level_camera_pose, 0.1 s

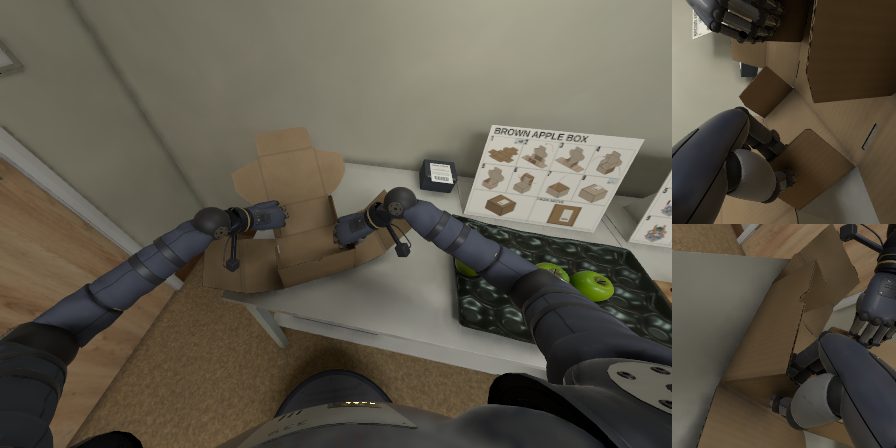R 35 548 378, -6 96 28, -98 1 -22, 0, tips 15 36 124, 21 50 124, 4 51 125, -12 52 121, -28 52 110. L -185 521 453, -11 72 69, -99 0 -16, 0, tips 12 -38 124, 21 -52 125, 4 -52 125, -13 -52 121, -28 -49 110. Camera 609, 0 77 64, 100 0 0
R509637345494596528402501478000t500500500i500500500m500500500r500500500l500500500 L454630363489572569401500484000t500500500i500500500m500500500r500500500l500500500

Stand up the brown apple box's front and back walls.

R509639345495596527402500479000t506518494i500499500m500498499r500496499l499497499 L455634358488566574401500484000t507482493i499508497m500503498r501502499
